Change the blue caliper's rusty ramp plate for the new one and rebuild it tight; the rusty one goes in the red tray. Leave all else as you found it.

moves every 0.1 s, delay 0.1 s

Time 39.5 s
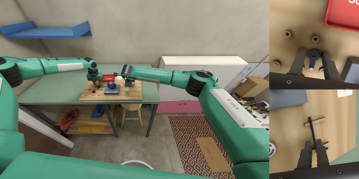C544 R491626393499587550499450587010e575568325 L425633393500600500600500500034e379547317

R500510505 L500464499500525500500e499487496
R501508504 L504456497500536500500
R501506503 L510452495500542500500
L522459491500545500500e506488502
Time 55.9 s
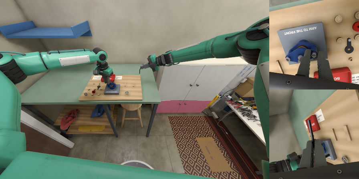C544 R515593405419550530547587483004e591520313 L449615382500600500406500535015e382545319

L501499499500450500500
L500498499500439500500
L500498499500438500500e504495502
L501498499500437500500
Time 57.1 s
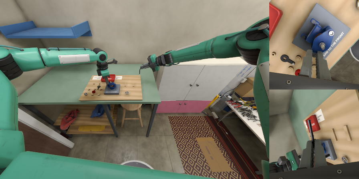C544 R515593405419550530547587483004e591520313 L449615382500600500561500421009e384539319

L501498499500438500500e506493502
L501498500500438500500
L501498500500437500500e506493502
L501498500500437500500
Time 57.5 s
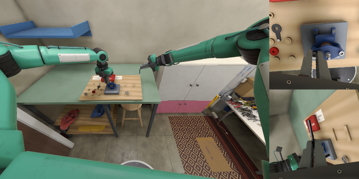C544 R515592405419550530547587483004e591520313 L450615382500600500600500498009e385536319

L501498500501438500500e506493502
L500498500501438500500
L500498500500438500500e506491501
L500498500500437500500
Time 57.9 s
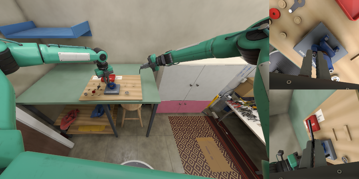C544 R515593405419550530547587483004e591520313 L450615382500600500564500577009e386532319

L500498500501437500500e502502502
L500498499501437500500
L500498499500442500500
L500498499500463500500
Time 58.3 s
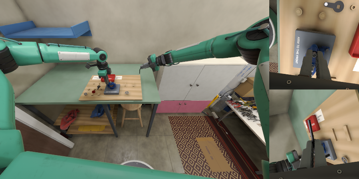C544 R515593405419550530547587483004e591520313 L450615382500600500482500598009e386532318

L500498499500485501500
hold
hold
L500498499501525500510e501503502
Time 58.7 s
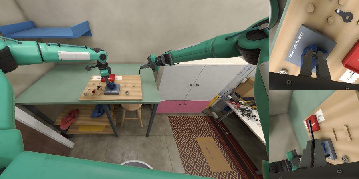C544 R515593405419550530547587483004e591520313 L450615382500600500472500596010e387531318

L500498499501550500506
L500499498500562500500e499510503
L500500499500563500500
L501499499500562500500e501507503
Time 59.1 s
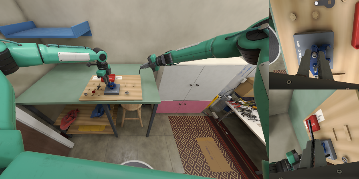C544 R515593405419550530547587483004e591520313 L449614382500600500546500589015e385535318

L501500499500562501500
L501499499500562500500
L500499499500562500500e499509502
L500499499500562500500
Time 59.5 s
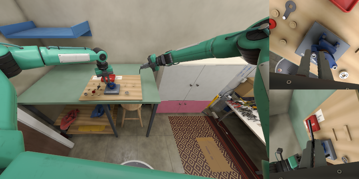C544 R515593405419550530547587483004e591520313 L449615382500600500598500520015e384538319

L501498499501563500500e502505503
L501499498500563500500
L501499498500563500500
L501500499500563500500e502506503
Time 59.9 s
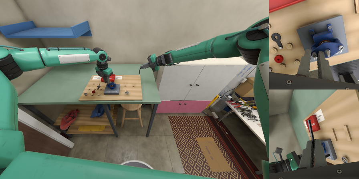C544 R515593405419550530547587483004e591520313 L450615382500600500576499436015e383541319

L500499499501562500500
L501498499501562501500
L500499499500562501500e502507503
L501499499500563500500
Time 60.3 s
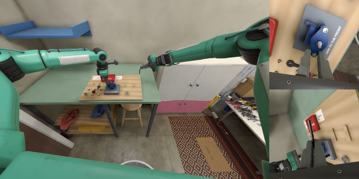C544 R515593405419550530547587483004e591520313 L450615382500600500498500400015e383543319

L501499499500563500500e502503502
L500499498500562500500
L500498499501562500500
L500499499501563500500e501506502
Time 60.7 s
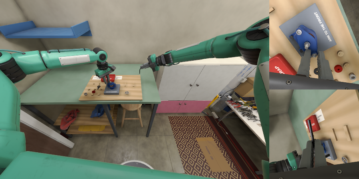C544 R515593405419550530547587483004e591520313 L449615382500600500420500439015e382545319

L501499499500563500500
L502499499500563500500e503504503
L501499499500558500500
L500498499500537500500
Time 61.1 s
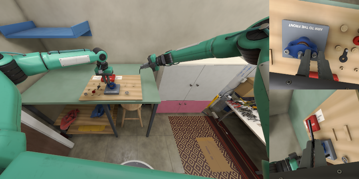C544 R515593405419550530547587483004e591520313 L450615382500600500403500523015e382546319

L500499498500515500500
hold
L501499499
L501498499501495500492
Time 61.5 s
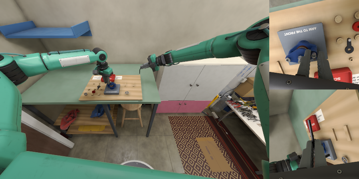C544 R515593405419550530547587483004e591520313 L449615382500600500407500536015e381547319

L501498499500475500500e503498502
L501498499500452500500
L501498499500440500500e504495502
L501498499500438500497
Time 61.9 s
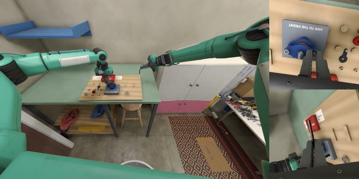C544 R515593405419550530547587483004e591520313 L450615382500600500402500480009e382546319

L501498499500438500497e504496502
L501498499500437500497
L501498499500437500497e504495502
L501498499500438500500
